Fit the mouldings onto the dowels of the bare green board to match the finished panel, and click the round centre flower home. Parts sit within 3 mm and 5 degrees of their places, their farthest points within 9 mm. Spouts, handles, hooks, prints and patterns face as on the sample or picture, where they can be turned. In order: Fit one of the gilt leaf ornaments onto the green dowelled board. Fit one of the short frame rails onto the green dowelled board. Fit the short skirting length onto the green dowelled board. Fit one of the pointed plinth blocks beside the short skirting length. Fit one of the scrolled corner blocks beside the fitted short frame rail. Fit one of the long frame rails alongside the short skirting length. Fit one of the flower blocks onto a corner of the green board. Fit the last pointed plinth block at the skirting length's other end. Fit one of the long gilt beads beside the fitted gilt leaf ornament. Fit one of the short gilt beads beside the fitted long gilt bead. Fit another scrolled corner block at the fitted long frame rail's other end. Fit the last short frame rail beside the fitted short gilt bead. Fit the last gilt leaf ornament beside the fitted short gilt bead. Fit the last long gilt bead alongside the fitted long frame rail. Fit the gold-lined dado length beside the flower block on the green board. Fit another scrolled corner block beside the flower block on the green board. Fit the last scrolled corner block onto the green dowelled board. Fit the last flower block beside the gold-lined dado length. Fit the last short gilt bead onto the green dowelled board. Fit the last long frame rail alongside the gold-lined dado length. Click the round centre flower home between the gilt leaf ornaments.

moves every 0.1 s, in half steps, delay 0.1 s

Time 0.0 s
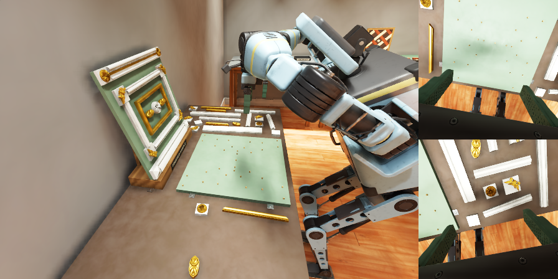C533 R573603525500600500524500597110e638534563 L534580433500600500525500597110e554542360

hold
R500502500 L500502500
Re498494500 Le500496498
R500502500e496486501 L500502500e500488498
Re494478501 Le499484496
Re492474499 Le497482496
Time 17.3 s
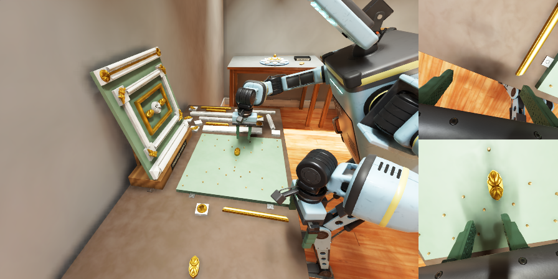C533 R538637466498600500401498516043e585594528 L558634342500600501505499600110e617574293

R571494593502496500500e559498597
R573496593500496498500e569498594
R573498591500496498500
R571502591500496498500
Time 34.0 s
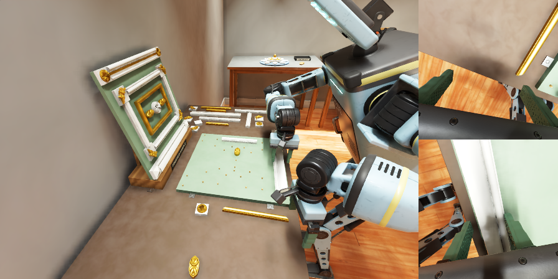C533 R573647428500600500402500520052e581598506 L558634342500600501505499600110e617574293

R496500501495500476500
R496500501495498476500
R494502501495498476500
R496500501496500482500
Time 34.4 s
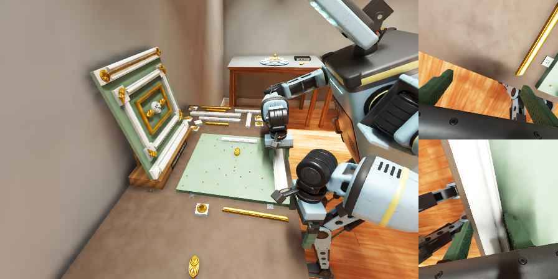C533 R572647429516599497403516519052e582600506 L558634342500600501505499600110e617574293

R498500500497500490500
hold
hold
hold
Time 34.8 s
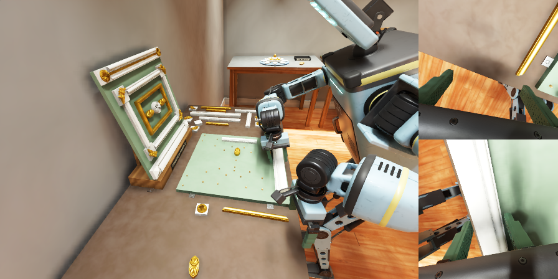C533 R572647429525597495405525518052e582601505 L558634342500600501505499600110e617574293

R500504500
R502508500
R502510500
R502508500500502500500
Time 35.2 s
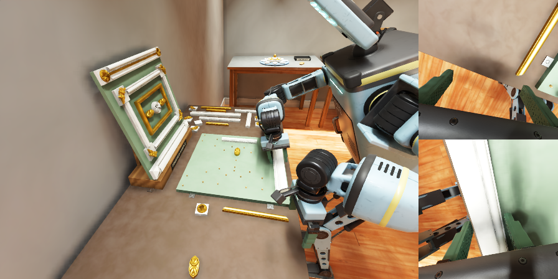C533 R572648429525597495405525518052e582601505 L558634342500600501505499600110e617574293

R502506500
hold
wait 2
R500500500500500500482
hold
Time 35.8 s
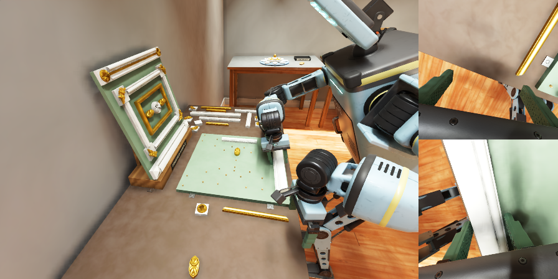C533 R572649429525597495405525519052e583602505 L558634342500600501505499600110e617574293

hold
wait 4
R500498500
R500496500500500502500
R500490500501500508500
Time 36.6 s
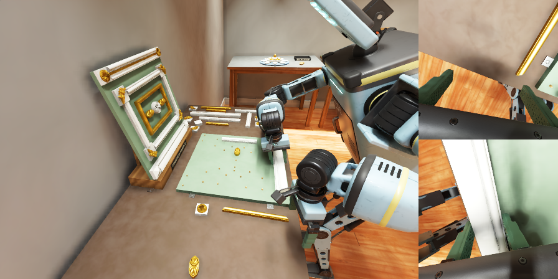C533 R572649429525597495405525519044e583602505 L558634342500600501505499600110e617574293

R502486500504500516500
R504484497505500522500
R506484497505500526500
R504488497505498524500
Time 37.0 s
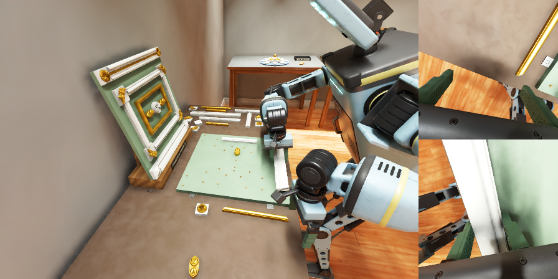C533 R573646428514599496403515520044e582600506 L558634342500600501505499600110e617574293

R504494497505498520500
R502498498504500514500
R502498500
R500498500500500502500
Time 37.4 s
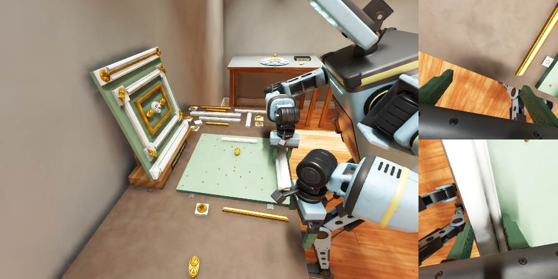C533 R573645428500600499402500519044e581598505 L558634342500600501505499600110e617574293

hold
hold
hold
R500504500
R500508502
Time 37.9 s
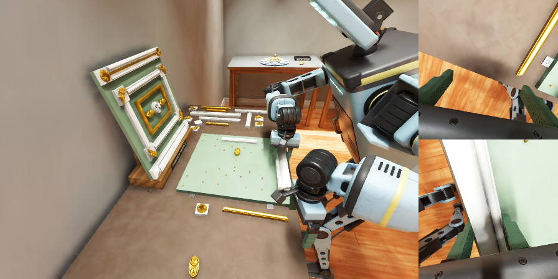C533 R573645428498600500402498519044e581598505 L558634342500600501505499600110e617574293

R500510502
R500510500
R500510500
R500510500
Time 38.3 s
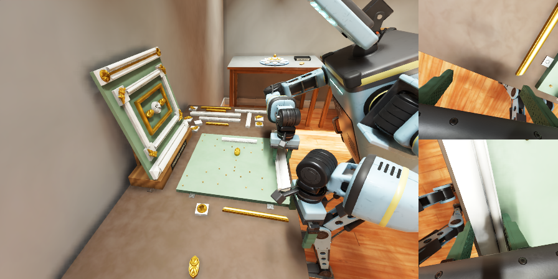C533 R573647428498600500402498519044e581599506 L558634342500600501505499600110e617574293

R500510500
R500508500
R500508500
R500508500
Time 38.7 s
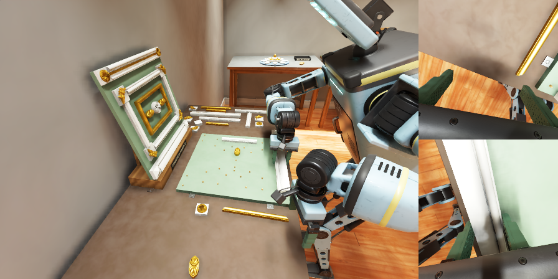C533 R573649428498600500402498519044e582600505 L558634342500600501505499600110e617574293

R500510500
R500512500
R500512500
hold
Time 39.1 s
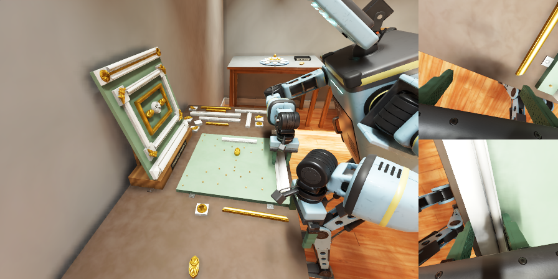C533 R573650428498600500402498519045e582600506 L558634342500600501505499600110e617574293

hold
R500506500
R500502500500500500518
R500500500
hold
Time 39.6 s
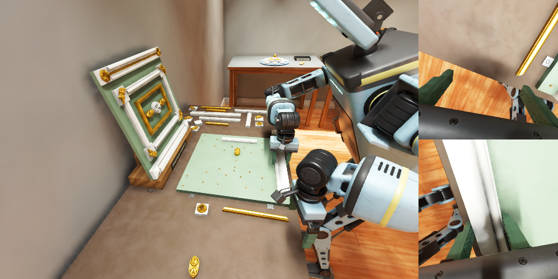C533 R573650428498600500402498519053e582600506 L558635342500600501505499600110e617574293

hold
R500498500
R500490500
R500478500e494482501
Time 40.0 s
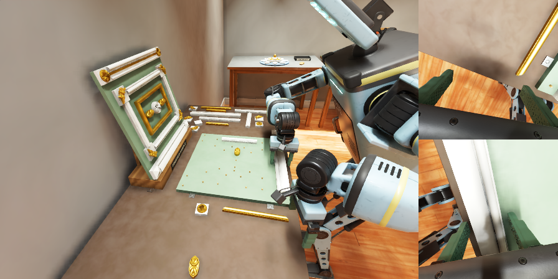C533 R573650428498600500402498519062e582600506 L558634342500600501505499600110e617574293

R500466500
R500460502
R504462516
R508466531
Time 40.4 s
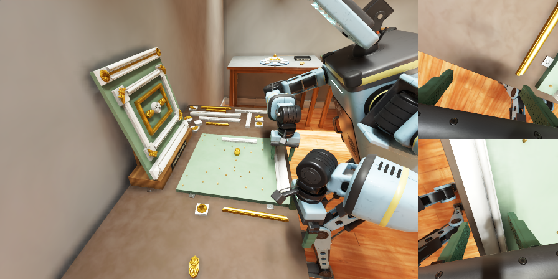C533 R574643429498600500402498519062e581596506 L558634342500600501505499600110e617574293

R511474553
R513480571500502500500e506476572
R520486588e510464589
R523488600e523472600
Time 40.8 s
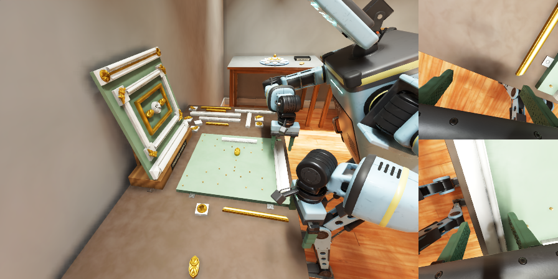C533 R576637441498600499402498520062e581593516 L558635342500600501505499600110e617574293

R524492606500502500500e540486604
R524496606
R524502606502502498500
R524504606
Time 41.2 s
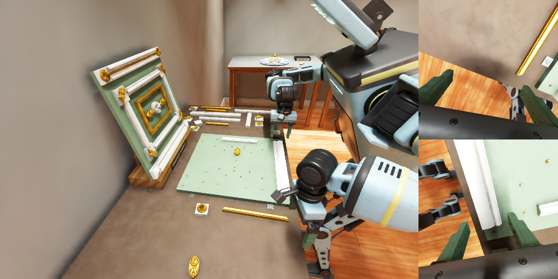C533 R581636464498600499402498521062e589589539 L558634342500600501505499600110e617574293

R524504606
R524508604500502500500
R521514594
R519522578e576488556
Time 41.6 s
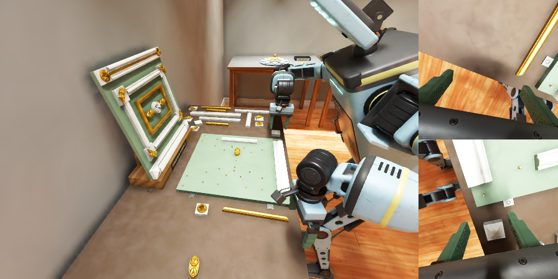C533 R586637484499600499403499522062e606587560 L558634342500600501505499600110e617574293

R514528557
R507532539e545512522
R505536522
R501534508502502500500
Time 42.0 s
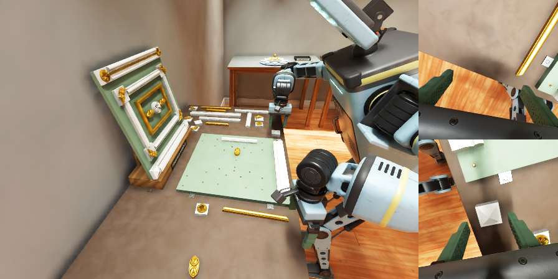C533 R589644498499600499403499523062e620587569 L558634342500600501505499600110e617574293

R498520500
hold
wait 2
R500502500
R502508500500498500500
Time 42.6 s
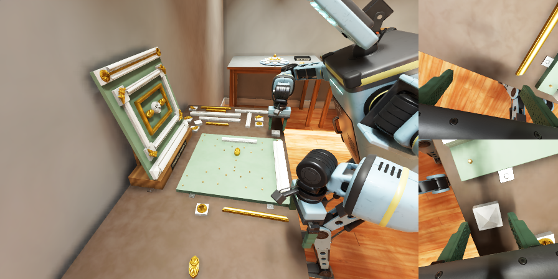C533 R589647499499600500403499523062e621589569 L558634342500600501505499600110e617574293

R502512500
R500512500
R500510500
R500510500
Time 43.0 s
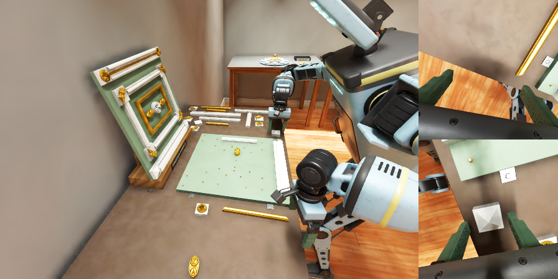C533 R589649498499600500403499522062e622590569 L558634342500600501505499600110e617574293

R500512500
R500512500
R500512500
R500512500
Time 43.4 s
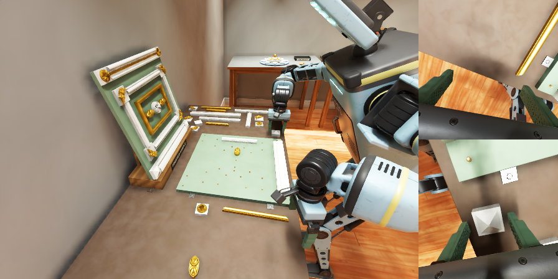C533 R589652498499600500403499522062e622591569 L558634342500600501505499600110e617574293

R500512500
R500510500
R500508500
hold
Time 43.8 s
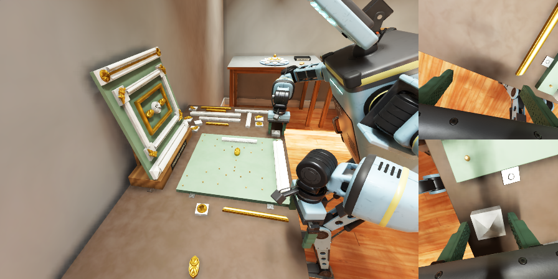C533 R589654498499600500403499522062e622593569 L558634342500600501505499600110e617574293

hold
hold
R500500500500500500471
hold
hold
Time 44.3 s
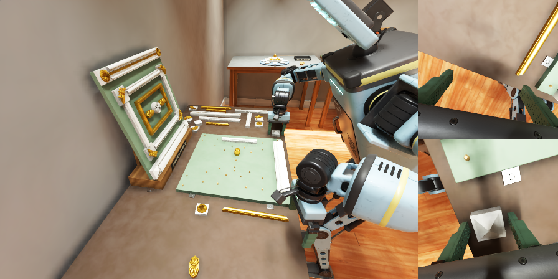C533 R589655498499600500403499522055e622593569 L558634342500600501505499600110e617574293

hold
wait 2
R500492500
R500478500
R500462500
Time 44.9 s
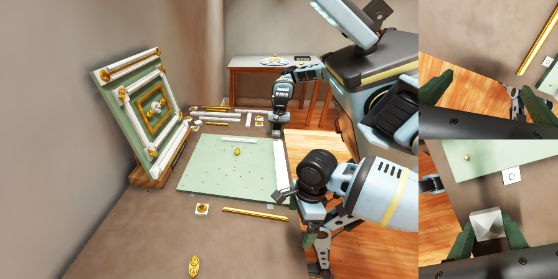C533 R589654498499600500403499522044e622593569 L558634342500600501505499600110e617574293

R500450500
R498448488
R494450471
R486464443500498500500
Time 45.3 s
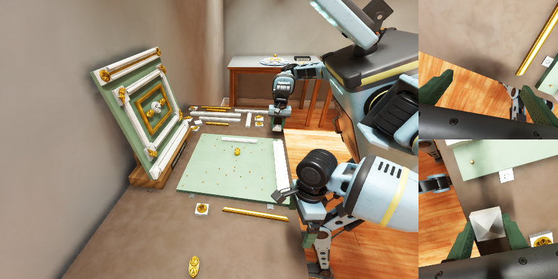C533 R589644498499600500403499522044e620589569 L558634342500600501505499600110e617574293

R480482414500496500500e413508439
R480500410500496500500
R485514431500496500500
R492524459
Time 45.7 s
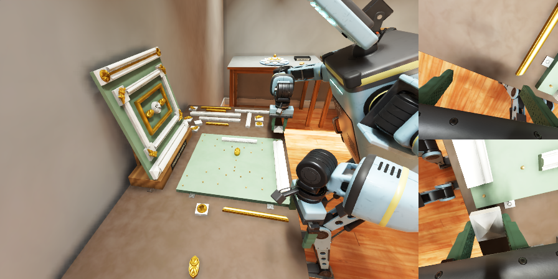C533 R585640482499600500402499520044e604590557 L558635342500600500505499600110e617574293

R496528484
R499522496
hold
hold
